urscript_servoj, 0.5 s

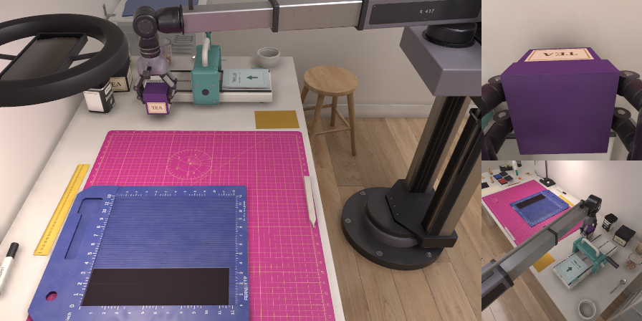R joints -9 239 239 0 -90 9, 995 152 70, 0 -1 -100, 100 0 0, 66, tips 18 -42 147, 18 40 147, -18 40 147, -18 -42 147. Torso joints 746. Camera 718 1256 754, 1 -76 -65, -100 -1 0
servoj([-0.1607, 0.239, 0.239, -0.0068, -1.5701, 0.1589])
rq_move(121)
set_thumb([0.018, -0.042, 0.147])
set_index([0.018, 0.040, 0.147])
set_middle([-0.018, 0.040, 0.147])
set_ring([-0.018, -0.042, 0.147])
set_torso([0.746])

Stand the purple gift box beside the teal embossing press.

rq_move(151)
set_thumb([0.018, -0.040, 0.147])
set_index([0.018, 0.035, 0.146])
set_middle([-0.018, 0.035, 0.146])
set_ring([-0.018, -0.036, 0.147])
set_torso([0.720])
